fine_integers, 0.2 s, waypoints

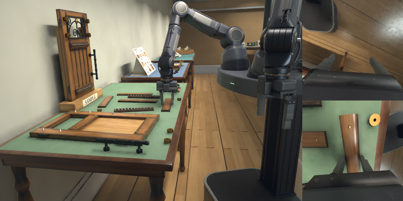R 462 -133 17, -1 0 -100, -95 30 0, 47. L 282 521 133, 0 0 -100, 0 100 0, 110. Base. Camera 735 1141 385, -14 -96 -26, -99 15 -4
46247,-13322,1728,18600,-25254,-38,4665,28206,52066,13304,-1,-31396,16,11000,0,0,0

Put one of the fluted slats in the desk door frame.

46242,-13385,1730,18606,-25252,-38,4365,28208,52062,13304,-1,-31406,3,11000,1,0,0
